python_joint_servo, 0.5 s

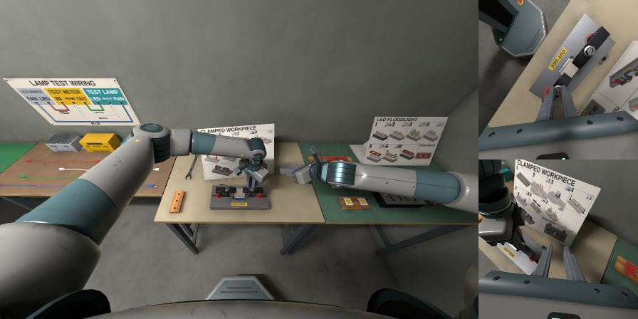R joints 64 62 -91 130 -153 49 58, 579 -214 227, 62 36 -70, 50 -87 0, 28. L joints 76 7 -103 87 -104 75 -140, 555 -64 118, 0 0 -100, 70 71 0, 16. Torso joints 929. Base. Head 0 48. Camera 135 -3 793, 67 0 -75, 0 -100 0
right.servo_j([1.120, 1.084, -1.587, 2.269, -2.664, 0.854, 1.005])
right.gripper.move(0.028)
left.servo_j([1.322, 0.114, -1.792, 1.520, -1.820, 1.313, -2.450])
left.gripper.move(0.016)
torso.move(0.929)
base.move(0.000, 0.000, 0.000)
head.move(-0.003, 0.838)

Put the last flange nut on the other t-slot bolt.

left.servo_j([1.324, 0.112, -1.796, 1.517, -1.817, 1.318, -2.473])
left.gripper.move(0.028)
